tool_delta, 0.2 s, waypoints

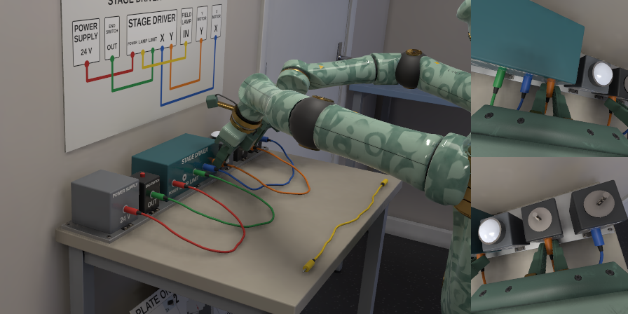R 67 488 1552, -46 87 16, 46 8 88, 14. L -7 488 1411, -37 86 35, 45 -16 88, 13. Base. Camera 541, 2 32 95, 100 -6 0

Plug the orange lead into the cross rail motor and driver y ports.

R500500500500502501512 L500500500500500500513 B501500501
